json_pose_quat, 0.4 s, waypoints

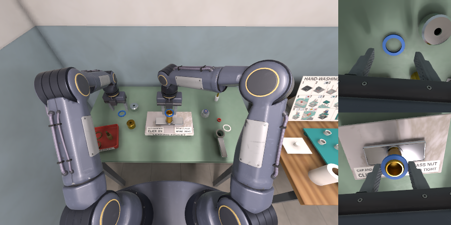R 482 -1 141, 0 0 -100, -2 -100 0, 47. L 575 293 54, 0 0 -100, 0 -100 0, 72. Base. Head 0 52. Camera 48 1 693, 61 0 -79, 0 -100 0
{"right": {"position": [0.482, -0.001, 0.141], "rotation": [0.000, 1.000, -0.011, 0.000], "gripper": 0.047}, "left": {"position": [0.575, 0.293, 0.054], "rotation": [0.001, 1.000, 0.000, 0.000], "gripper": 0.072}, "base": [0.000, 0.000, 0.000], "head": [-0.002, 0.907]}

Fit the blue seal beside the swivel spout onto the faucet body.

{"right": {"position": [0.482, -0.002, 0.104], "rotation": [0.001, 1.000, -0.011, -0.001], "gripper": 0.037}, "head": [-0.003, 0.906]}
